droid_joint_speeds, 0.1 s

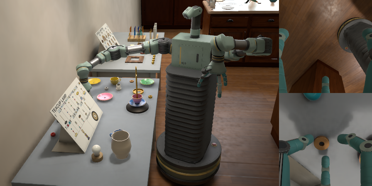R joints 78 65 -90 51 -116 94 1, 477 -636 773, 0 0 -100, -72 69 0, 53, tips 0 -34 147, 30 17 147, -30 17 147. L joints 122 42 -102 89 -110 124 -86, 504 257 1071, 0 0 -100, 0 -100 0, 142, tips 0 82 147, 71 -41 147, -71 -41 147. Torso joints 279. Base. Camera 1780 495 1704, -78 -42 -47, -46 89 -3

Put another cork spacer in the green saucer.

[0.12, -0.13, -0.10, -0.25, 0.02, 0.15, -0.89, 0.63, 0.000, 0.000, 0.000, 0.000, 0.000, 0.000, 0.000, 0.000, 0.000, 0.00, 0.00, 0.00, -0.01, 0.00, 0.00, 0.00, 0.00, 0.000, 0.000, 0.000, 0.000, 0.000, 0.000, 0.000, 0.000, 0.000, 0.000, 0.000, 0.000, 0.00]
